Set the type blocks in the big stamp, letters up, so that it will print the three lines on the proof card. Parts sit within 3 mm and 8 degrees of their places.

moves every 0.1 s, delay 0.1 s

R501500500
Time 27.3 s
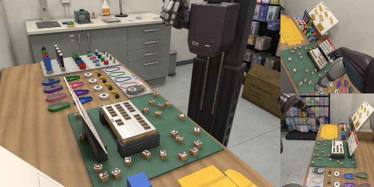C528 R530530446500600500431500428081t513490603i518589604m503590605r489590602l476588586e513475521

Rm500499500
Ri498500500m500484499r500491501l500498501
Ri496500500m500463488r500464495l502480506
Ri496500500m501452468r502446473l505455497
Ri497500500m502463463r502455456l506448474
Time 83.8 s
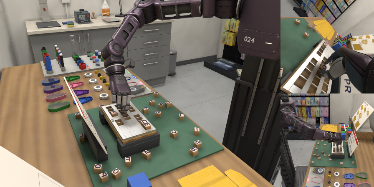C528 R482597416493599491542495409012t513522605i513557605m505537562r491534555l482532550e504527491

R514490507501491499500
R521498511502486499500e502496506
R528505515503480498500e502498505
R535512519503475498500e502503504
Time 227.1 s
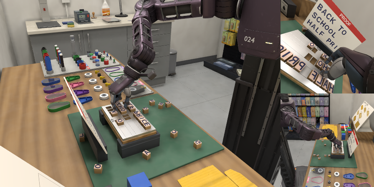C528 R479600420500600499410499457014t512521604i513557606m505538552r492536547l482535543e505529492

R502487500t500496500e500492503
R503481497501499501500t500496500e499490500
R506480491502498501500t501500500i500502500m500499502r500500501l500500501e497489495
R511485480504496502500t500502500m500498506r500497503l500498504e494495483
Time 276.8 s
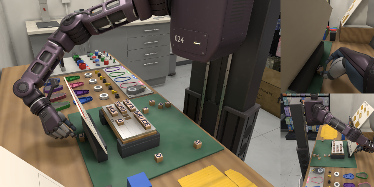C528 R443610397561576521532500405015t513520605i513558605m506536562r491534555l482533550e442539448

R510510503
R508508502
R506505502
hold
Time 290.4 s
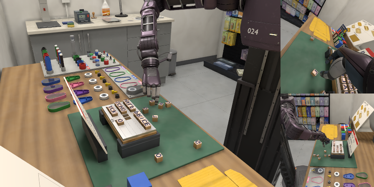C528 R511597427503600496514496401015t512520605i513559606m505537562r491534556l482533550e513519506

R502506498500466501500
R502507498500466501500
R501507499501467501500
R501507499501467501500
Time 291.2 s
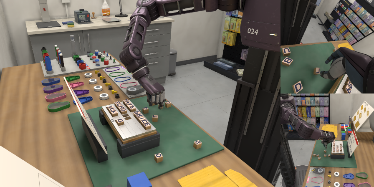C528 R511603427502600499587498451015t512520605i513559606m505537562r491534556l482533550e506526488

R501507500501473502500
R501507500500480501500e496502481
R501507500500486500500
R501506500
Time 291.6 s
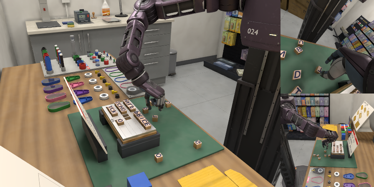C528 R511606427500600500598499482015t512520605i513559606m505537562r491534556l482533550e504527480

R502505500500497501500
R501503500
hold
hold
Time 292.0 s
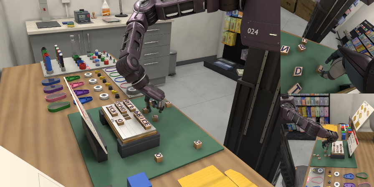C528 R511608427500600500599500487015t512520605i513559606m505537562r491534556l482533550e504528479

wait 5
R502499501
hold
R501500500
hold
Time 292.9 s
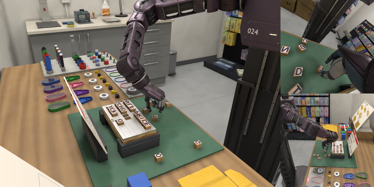C528 R511608427500600500599500487015t512520605i513559606m505537562r491534556l482533550e504528480

hold
R501504499
R502509499
R502513499
R502513499
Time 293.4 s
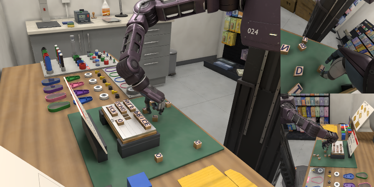C528 R511611427500600500599500487015t512520605i513559606m505537562r491534556l482533550e504530478

R501510500
R501506500
R501503500500500500500
hold
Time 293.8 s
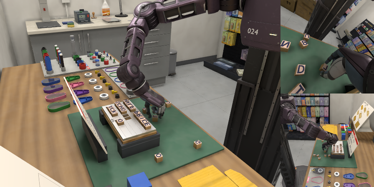C528 R511614427500600500599500487015t512520605i513559606m505537562r491534556l482533550e504532477

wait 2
Rt501507500i500494500
hold
Ri500493500
Rt500501500i500495500
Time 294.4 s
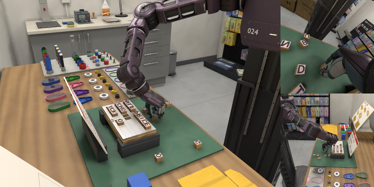C528 R511614427500600500599500487009t513524605i513555606m505537562r491534556l482533550e504532477

Rt500506498i501493498m500500499r500500499
Rt501511496i502488496m500500497r500500498l500501498
Rt501516495i502486495l501500498
Rm500500497r500500497
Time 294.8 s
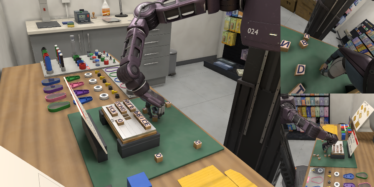C528 R511614427500600500599500487008t513525605i513552606m505537561r491534554l482533549e504532477

Ri502486495m500500497l501501498
Rr500500498l501500498
Rm500500497r500500498
Rr500500498l500500498
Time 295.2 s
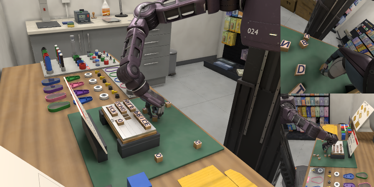C528 R511614427500600500599500487007t513525605i513552606m505537558r491534552l483533547e504532477

R501495499
R501487499m500500498r500500498l500500498
R500480498501504500500
R498477498502511501500m500500498r500501498l500501498
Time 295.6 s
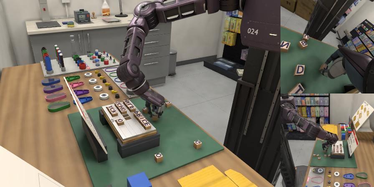C528 R511612427500600500599500487007t513525605i513552606m505537556r492534550l482533545e504531478

R496479496503518501500e499484512
R495481495503525502500m500501498
R494483493504530501500
R493483493504533501500r500501499l500501500
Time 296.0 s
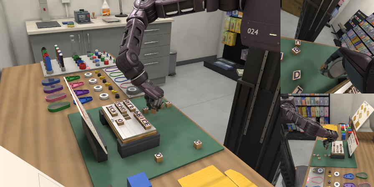C528 R509603425499600504591503460008t512525605i513552606m505538553r492535548l482534543e504524484

R492484493505534500500
R492484493505534500500
R492484493505535499500e503487514
R492485493504535499500e502487510
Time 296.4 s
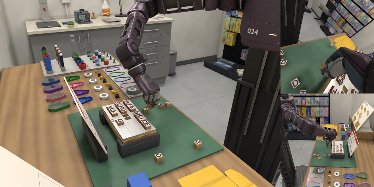C528 R506597423502599511563507423008t512525605i513552606m505538553r492535548l482535543e505520490

R490488492504534499500e502488509
R489491491504534498500e501491505
R487494490504534497500e500491502
R486497489504535497500
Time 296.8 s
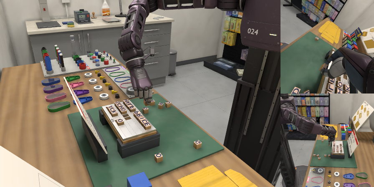C528 R502593420509599513527510404008t512525605i513552606m505538553r492535548l482535543e506516492

R485499489503535497500
R485499489502535496500
R485499489502535496500
R485500489502535496500
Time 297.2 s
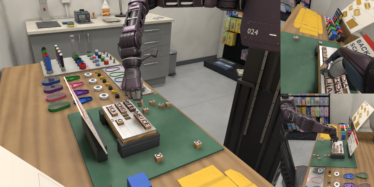C528 R495592416522597509475515404008t512525605i513552606m505538553r492535548l482535543e505513490

R485500489501535496500e499504494
R485500489501535496500
R486500490500534496500
R487500491500532496500
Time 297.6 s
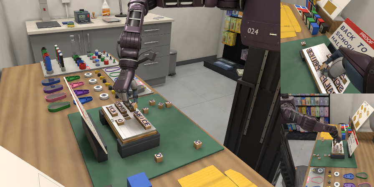C528 R489592411529596499435519427008t512525605i513552606m505538553r492535548l482535543e504515487

R490500492499527496500
R493500494499520498500
R496501497499513499500
R498502498
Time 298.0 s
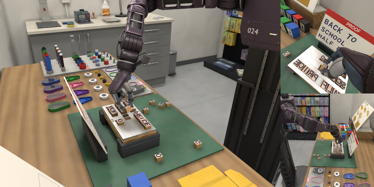C528 R485592408531594487415522452008t512525605i513552606m505538553r492535548l482535543e504517485

R500503499500503500500
hold
hold
hold
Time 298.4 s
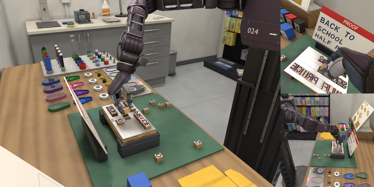C528 R484593408531594486413522455008t512525605i513552606m505538553r492535548l482535543e504517484

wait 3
R501500498501500501500
R502504498
R502509498
R503510499t503515495r500501499
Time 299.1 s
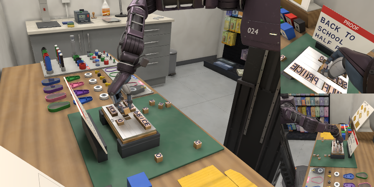C528 R484594407530594487413522456008t512525605i513552606m505538553r492535548l482535543e503518483

R504508499
R503505499e499500497
R502504499
R498502500
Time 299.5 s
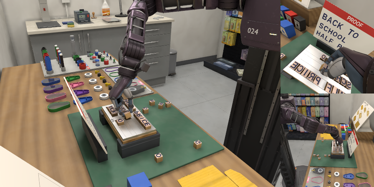C528 R485597407530594487413522455008t514525604i513552606m505538553r492536547l482535543e503519482

R497501502501500502500
R500501501505500510500
R505502499508500518500t500515496
R508503496509500522500
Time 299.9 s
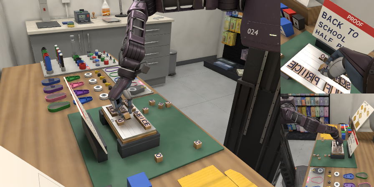C528 R484598408523597491412516456008t514525604i513552605m505538553r492536547l482535543e503520481

R508504496508500521500
R506504497505500514500
hold
R502501500501500501500
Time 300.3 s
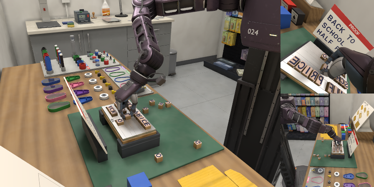C528 R486600407500600500410500457008t513525605i513552605m505538553r492536547l482535543e502523477

hold
hold
R500500499t501511497i502490497
Rt500504499i500496499
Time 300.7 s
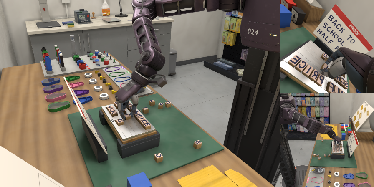C528 R486600407499600500410500457008t513525605i513552606m505538553r492536547l482535543e502523476

Rt500499500i500501500
Rt500497500i499503500
Rt500495500i500505500
Ri500506500m500498503r500499504l501498502
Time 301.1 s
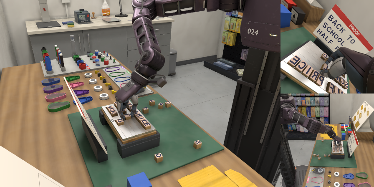C528 R486600407499600500410500457012t513522605i513555606m505538553r492536547l482535543e502523476

Rt500496500i500504500m500499503r500499503l500499502
Ri500501500m500499507r500498506l500498504
Rt500496500m500499506r500500503
Rm500500505r500501503
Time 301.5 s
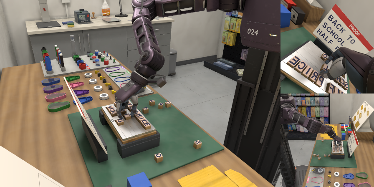C528 R486600407499600500410500457014t513521604i513559606m505536559r492534552l482533547e502523476

Rm500500502r500500502l501500501
Rt500496500m500500502l501500501
Rt500496500m500500502
Rr500500501l500500501
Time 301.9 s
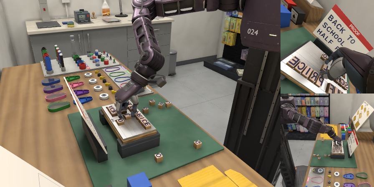C528 R486600407500600500410500457014t513521604i513558606m505536562r492535554l482533548e502523476

Rr500500501l500500502
hold
R502495500r500499501
R502488500
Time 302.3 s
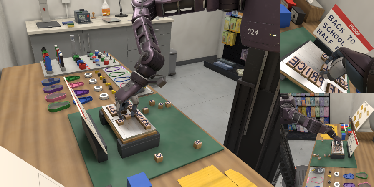C528 R486600407500600501410500457015t513520604i513558606m505536562r492534555l482533550e502523476

R503483497t500496501
R507481492t500500501e498488495
R514484482t500503500
R521490473
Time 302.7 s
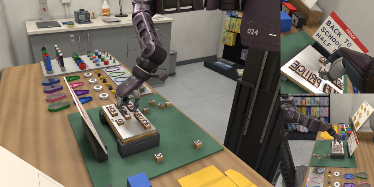C528 R487594405499600500410500457018t513517605i513558606m505536562r492534555l482533550e502520476

R526498466
R528505464500501500500
R529512464e503512459
R529517464e507515455
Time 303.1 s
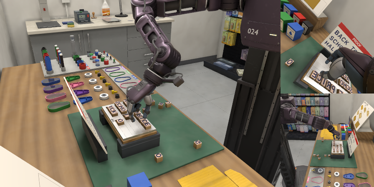C528 R499595390500600500409500458015t513520604i513558606m505536562r492534555l482533550e502523459

R527521465e510519458
R525524468e512521463
R521522475499501499500e512518470
R515517483e510514479
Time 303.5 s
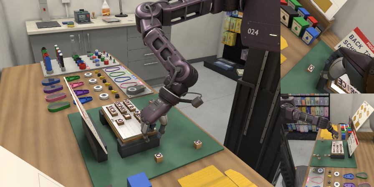C528 R508604377500600500409500458015t513520604i513558606m505536562r492534555l482533550e506530444

R509512490500500500500
R504508496
R502504499
R501501500
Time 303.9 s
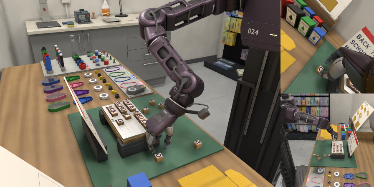C528 R510608374500600501409500458015t513520604i513558606m505536562r492534555l482533550e508533441

hold
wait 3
R502504500
R502509501
R502513501
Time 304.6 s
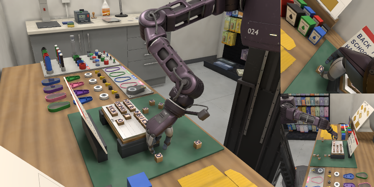C528 R510609375500600500409500458015t513520604i513558606m505536562r492534555l482533550e508534441

R501514500
R501511499
R501507499
R501503500
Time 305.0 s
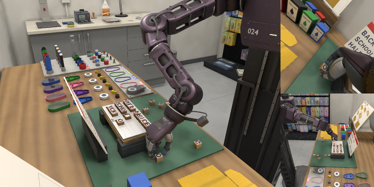C528 R510614375500600500409500458015t513520604i513558606m505536562r492534555l482533550e510537440

hold
hold
Rt500504500i500494500
hold
Rt500504500i500494500
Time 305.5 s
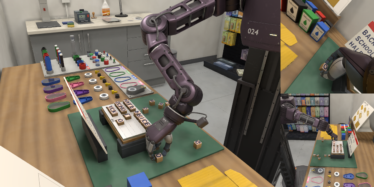C528 R510614375500600500409500458011t513522604i513555606m505536562r492534555l482533550e510538440

Rt500504500i501493500
Rt500502500i500496499
Rt500507498i501491497m500500499r500500499l500500499
Rt501512496i502487495m500500497r500500497l500500498
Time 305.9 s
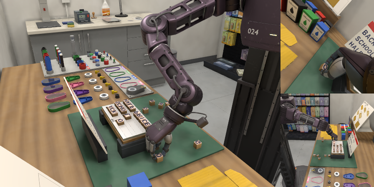C528 R510614375500600500409500458009t513523605i513552606m505536562r492534555l482533550e510538440

Rt501514496i502487495l501500498
Rt501515496i502487496m500500497l501500498
Rm500500497r500500498l501500498
Rr500500498
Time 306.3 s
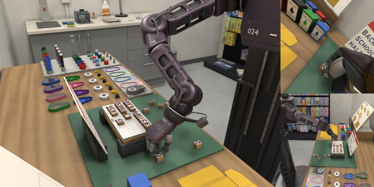C528 R510614375500600500409500458008t513524604i513551606m505536559r492534552l483533547e510538440

Ri502486495m500500497r500500498l500500498
R501498500
R501492500m500500497r500500498l500500498
R501484500
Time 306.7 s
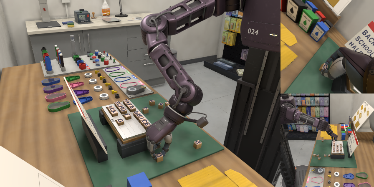C528 R510613375500600500409500458008t513524604i513551606m506537556r492534550l483533545e509537441

R498474504501500500500e492482506
R494467509502499499500m500501498r500501498l500501499e489470506
R489464515504500499500e487461510
R486465519506500499500e489458510
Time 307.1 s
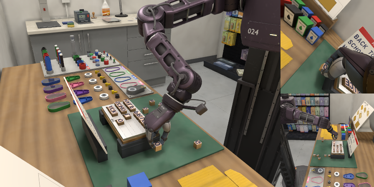C528 R507601378501600503409502458008t513524604i513551606m506537553r492534548l482534544e505527443

R484471522507500498500e491461513
R482477523507500498500t502514496r499501499l500501499e493471517
R481485526507500498500e494481522
R477490531507500499500
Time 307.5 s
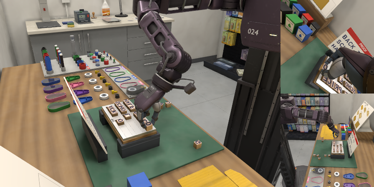C528 R500592388503599512409508458008t513524604i513551606m506538553r492535547l482535543e502514450

R475496534507499498500
R474499535507499498500
R475502534507500499500
R477502531506500499500
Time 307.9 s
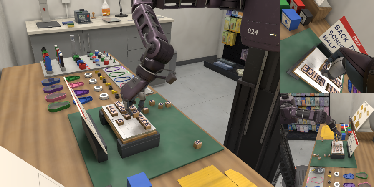C528 R490591402506598521410514459008t513524604i513551606m506538553r491535547l482535543e501512462

R482502523505500499500
R488502516
R495503508502500500500
R498503504
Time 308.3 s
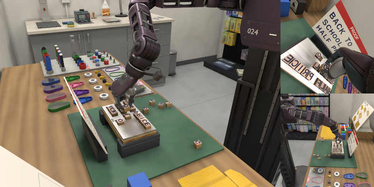C528 R484592410507596525410517459008t513524604i513551606m506538553r491535547l482535543e501512468

hold
hold
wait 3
R501505500
R501510501500499501500
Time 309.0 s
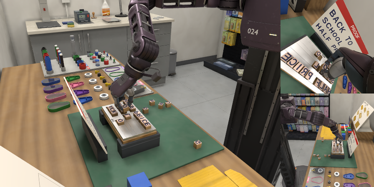C528 R484594410507596526410517459008t513524604i513551606m506538553r491535547l482535543e501513467

R501511502
R502508502
R502505501
R502503500
